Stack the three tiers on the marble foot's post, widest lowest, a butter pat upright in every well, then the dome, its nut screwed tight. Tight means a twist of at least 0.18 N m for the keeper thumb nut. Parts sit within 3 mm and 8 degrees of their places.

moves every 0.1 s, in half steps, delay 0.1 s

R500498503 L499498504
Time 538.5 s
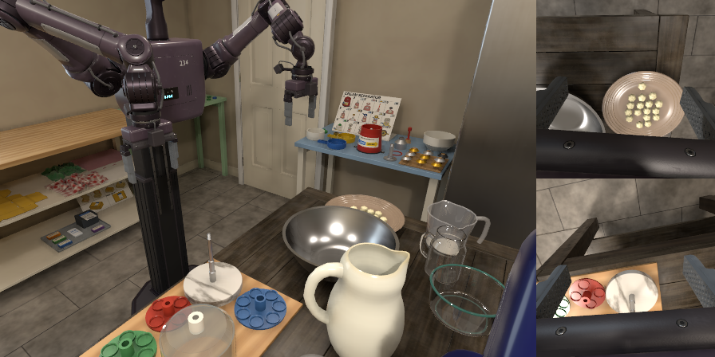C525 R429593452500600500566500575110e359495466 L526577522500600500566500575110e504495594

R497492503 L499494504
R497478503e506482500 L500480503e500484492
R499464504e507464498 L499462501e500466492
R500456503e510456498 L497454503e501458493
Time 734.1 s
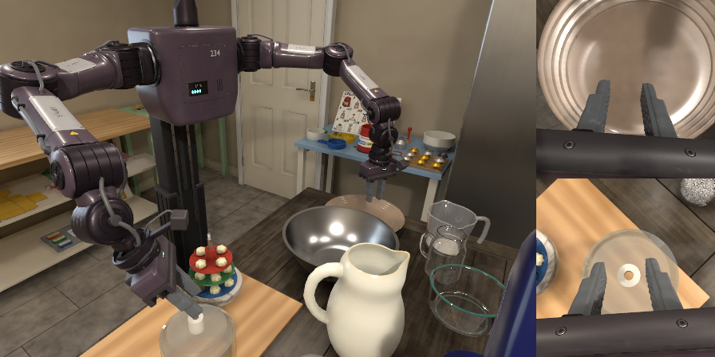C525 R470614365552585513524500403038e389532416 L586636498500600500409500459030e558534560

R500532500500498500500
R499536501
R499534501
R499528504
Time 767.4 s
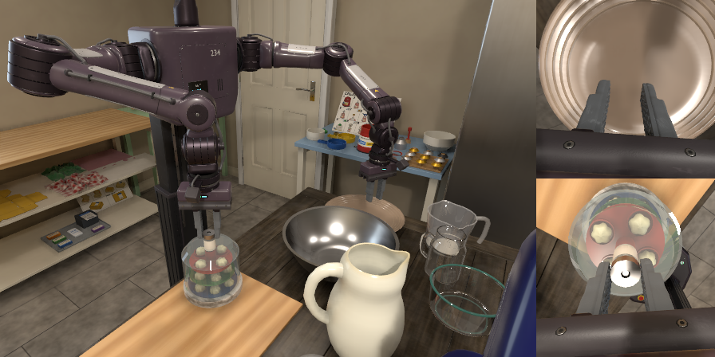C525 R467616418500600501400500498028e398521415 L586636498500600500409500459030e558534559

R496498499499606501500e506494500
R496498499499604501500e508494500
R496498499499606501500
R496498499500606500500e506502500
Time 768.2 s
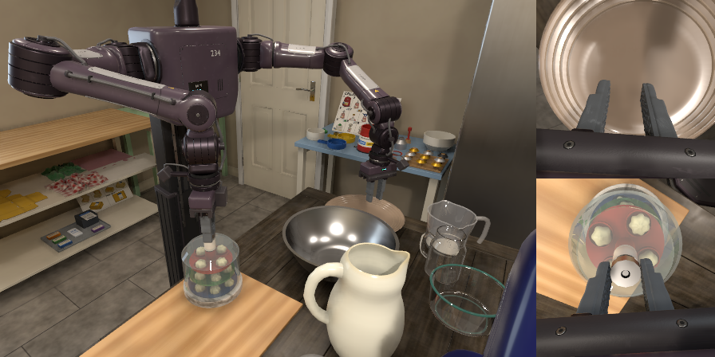C525 R467616418500600500514500599028e397522415 L586636498500600500409500459030e558534560

R496498502500606500500e510490501
R496498502500598500510
R496498502500566500507
R496498502500530500500
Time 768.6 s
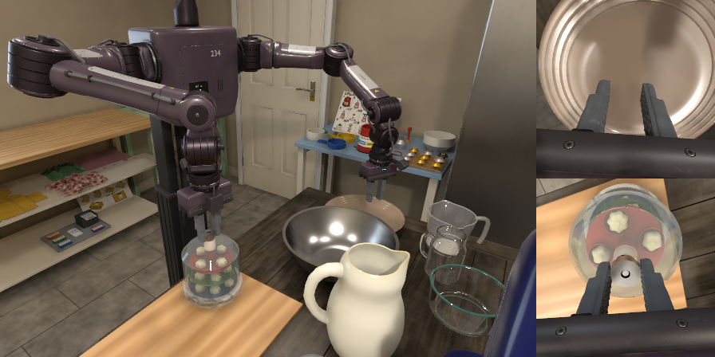C525 R467616418500600500578500563028e397522415 L586636498500600500409500459030e558534560

R496498502500510500500
hold
hold
hold
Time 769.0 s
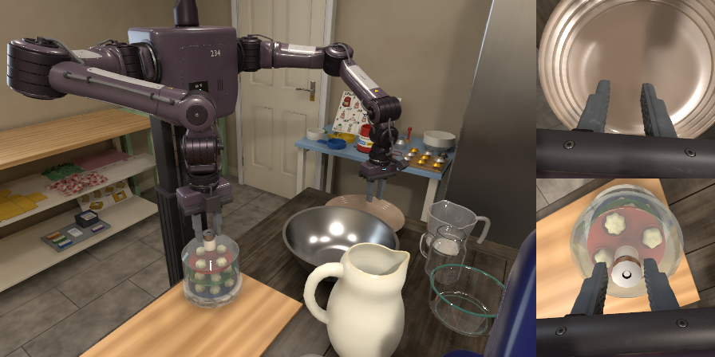C525 R467616418500600500583500556035e397522415 L586636498500600500409500459030e558534560

hold
hold
R499500501500456500500
R497500503500414500500e513486501
R497498503500400500500
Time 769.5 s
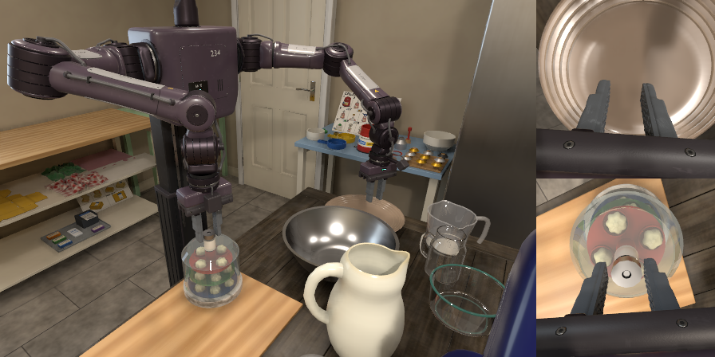C525 R467616418500600500574500567035e397522415 L586636498500600500409500459030e558534559

R497498503500400500500
R499498501500400500500
R499498501500400500500e513486501
R499498501500400500500
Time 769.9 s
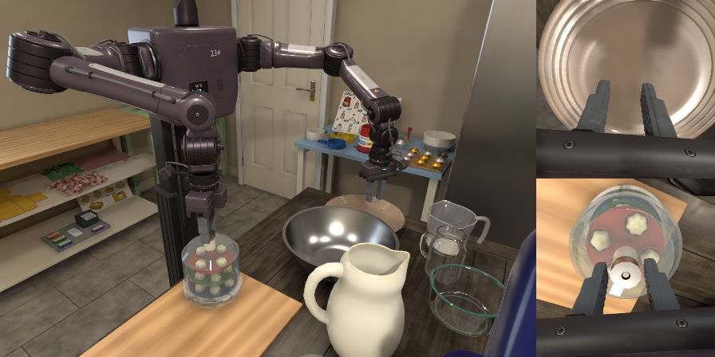C525 R467616418500600500506500600035e398520415 L586636498500600500409500459030e558534560

R499498501500400500500
R496500502500400500500e511486502
R497498503500400500500
R499498501500400500500
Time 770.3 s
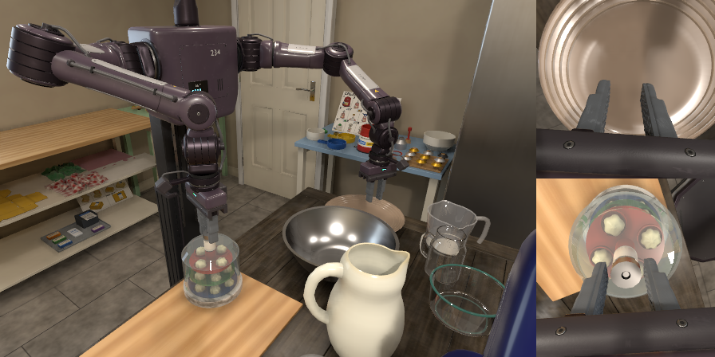C525 R467616418500600500435500576035e399516416 L586636498500600500409500459030e558534559

R499500501500400500500
R499500501501398499500
R497498503501400499500
R496498502500400500500e506500500
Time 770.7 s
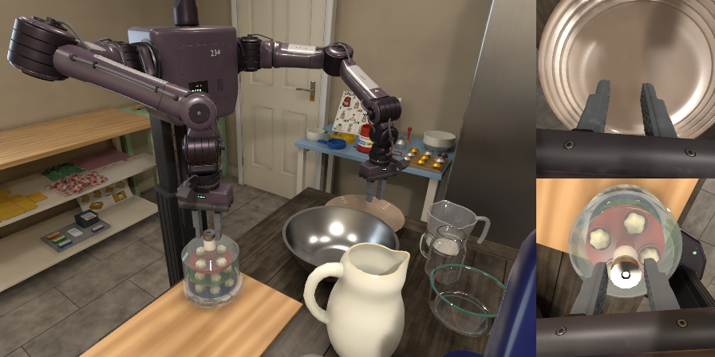C525 R467617418500600500400500507035e400514416 L586636498500600500409500459030e558534560

R497498500500400500500e503510497
R497498500500400500500
R499500501500400500500
R499500501500400500500e504504498
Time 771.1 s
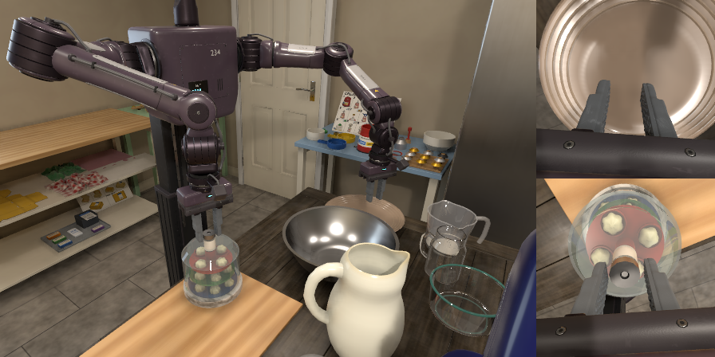C525 R467616418499600500424500436035e400514416 L586636498500600500409500459030e558534559

R499498501501400499500
R497498503501400499500
R497498503500400500500e504506498
R499498501500400500500
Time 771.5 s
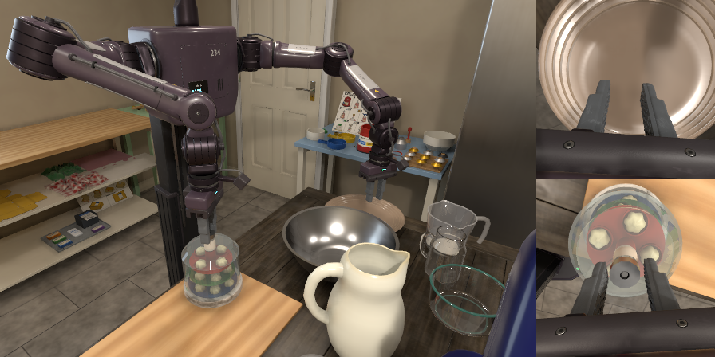C525 R467616418500600500481500402035e400514416 L586636498500600500409500459030e558534559

R497500500500400500500
R499498501500400500500e504504498
R497498503501400499500
R497500500501400499500
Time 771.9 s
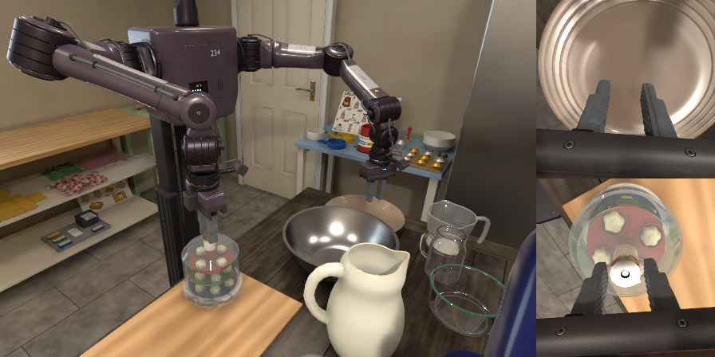C525 R467616418499600500555500417035e400515416 L586636498500600500409500459030e558534560

R499498501500404500488
R499498501500436500500e514488502
R499498501500472500500
R499498501
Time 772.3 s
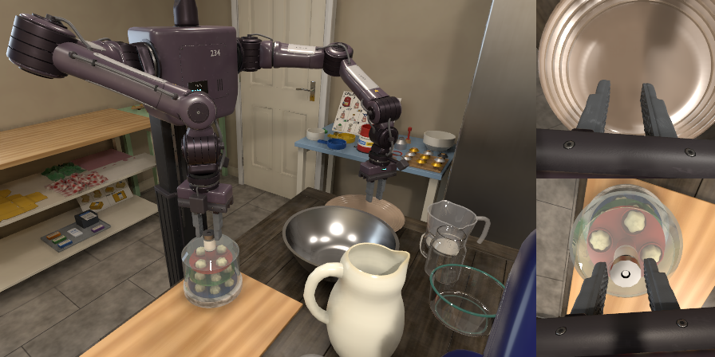C525 R467616418500600500597500477035e400513417 L586636498500600500409500459030e558534560

R497500503500498500500
hold
hold
R497500503500500500493
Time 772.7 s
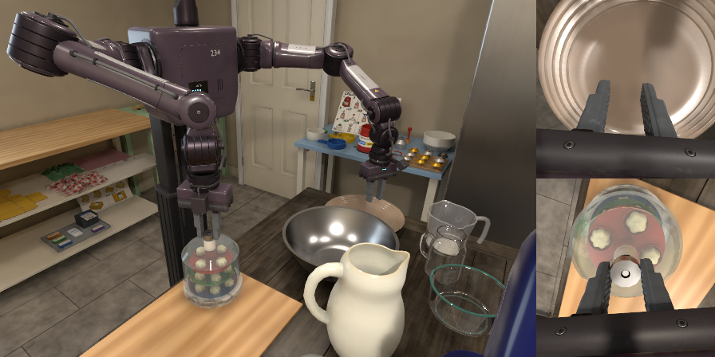C525 R467616418500600500598500481028e401512417 L586636498500600500409500459030e558534559

R497500503500500500504
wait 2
R497500503500542500500
R497500503500584500500
R499500501500596500500
R499500501500598500500e503512497
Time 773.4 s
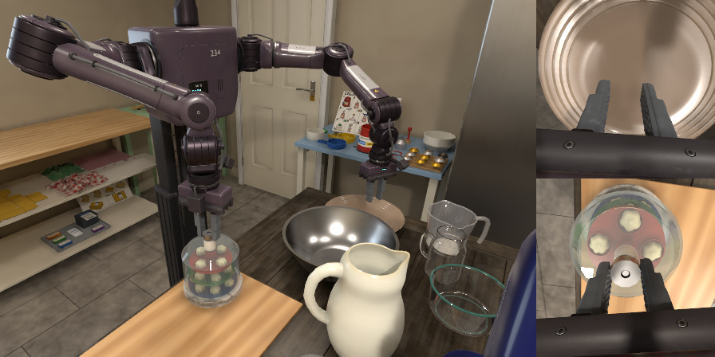C525 R467616418500600500592500460028e400514416 L586636498500600500409500459030e558534560

R499500501500598500500
R499500501500596500500
R499500501500596500500
R499500501500598500500e504510498
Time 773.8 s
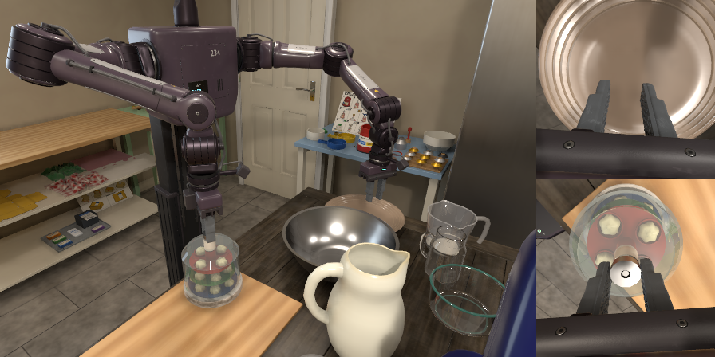C525 R467616418500600500531500405028e399517416 L586636498500600500409500459030e558534559

R499500501499598501500
R499500501499598501500
R497500500500598500500
R497500500499596499500
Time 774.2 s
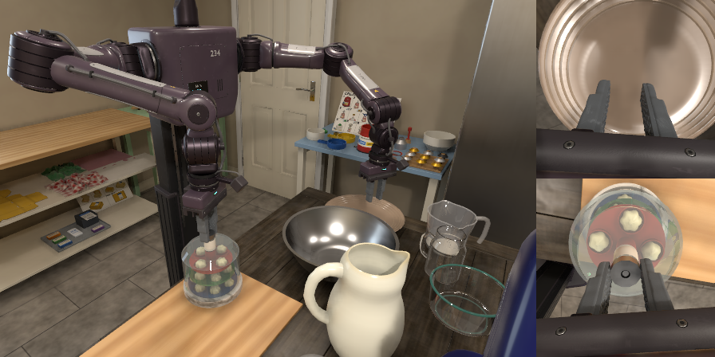C525 R467616418499600500457500410028e398520415 L586636498500600500409500459030e558534560

R497500500499596499500e501508499
R497500500500598500500
R497500500500598500500e508502500
R497500500500596500500e513496501
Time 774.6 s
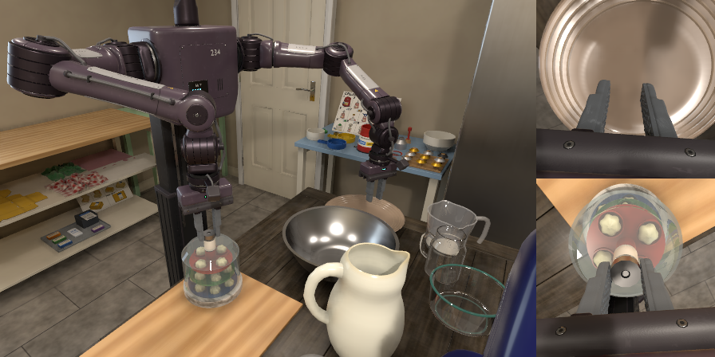C525 R467616418500600500407500463028e397522415 L586636498500600500409500459030e558534559

R497500500499596501500
R497500500499598501500
R497500500500598500500e508498500
R497500500500596500500e513488501
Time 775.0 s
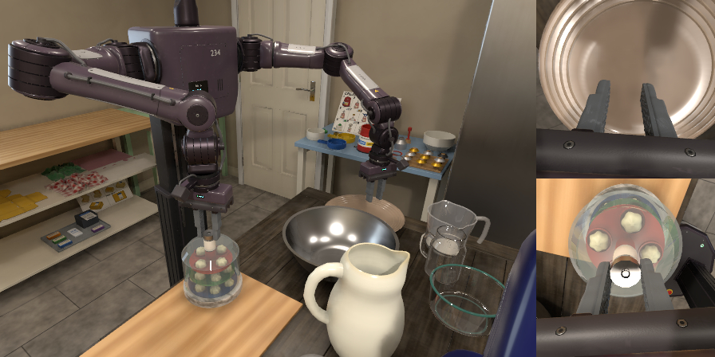C525 R467616418500600500407500537028e397523415 L586636498500600500409500459030e558534559

R497500500500596500500
R497500500500598500500
R497500500500598500500e508496500
R497500500500594500500e513488501
